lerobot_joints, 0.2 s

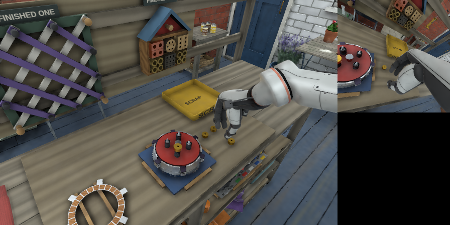R joints 11 -18 127 -27 42 15, 510 -102 125, 0 1 -100, 89 -45 0, 29, tips 21 41 176, 34 92 178, 9 91 178, -14 57 94, -30 56 84. Torso joints 403. Base. Camera 238 390 614, 59 -51 -63, -63 -77 3
{"j1.pos": 11.0, "j2.pos": -18.3, "j3.pos": 127.1, "j4.pos": -26.6, "j5.pos": 42.1, "j6.pos": 14.8, "grip.pos": 21, "thumb_x.pos": 21.5, "thumb_y.pos": 41.1, "thumb_z.pos": 176.2, "index_x.pos": 33.9, "index_y.pos": 91.8, "index_z.pos": 177.9, "middle_x.pos": 8.6, "middle_y.pos": 91.4, "middle_z.pos": 177.9, "ring_x.pos": -13.9, "ring_y.pos": 56.9, "ring_z.pos": 93.7, "little_x.pos": -30.3, "little_y.pos": 55.7, "little_z.pos": 84.4, "t1.pos": 403.3, "forward.pos": 0.0, "left.pos": 0.0, "turn_left.pos": 0.0}

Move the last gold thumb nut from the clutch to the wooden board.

{"j1.pos": 2.9, "j2.pos": -17.1, "j3.pos": 123.7, "j4.pos": -41.7, "j5.pos": 52.9, "j6.pos": 34.7, "grip.pos": 22, "thumb_x.pos": 21.6, "thumb_y.pos": 40.9, "thumb_z.pos": 176.3, "index_x.pos": 33.6, "index_y.pos": 92.3, "index_z.pos": 178.2, "middle_x.pos": 8.5, "middle_y.pos": 91.6, "middle_z.pos": 177.9, "ring_x.pos": -14.0, "ring_y.pos": 57.0, "ring_z.pos": 93.7, "little_x.pos": -29.5, "little_y.pos": 55.7, "little_z.pos": 84.2, "t1.pos": 403.3, "forward.pos": -0.2, "left.pos": 0.0, "turn_left.pos": 0.0}
